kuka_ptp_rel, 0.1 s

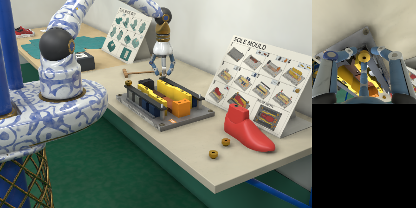R joints -46 56 -46 86 45 58 45, 568 158 913, 0 0 -100, 53 -85 -1, 38, tips 0 -27 146, 24 14 147, -23 13 147. Torso joints 591. Base. Camera -317 -1254 1487, 47 79 -40, 85 -52 -1

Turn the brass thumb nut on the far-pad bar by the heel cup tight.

PTP_REL {A1 1.43, A2 -1.25, A3 2.78, A4 0.23, A5 -2.72, A6 -1.46, A7 -11.01}
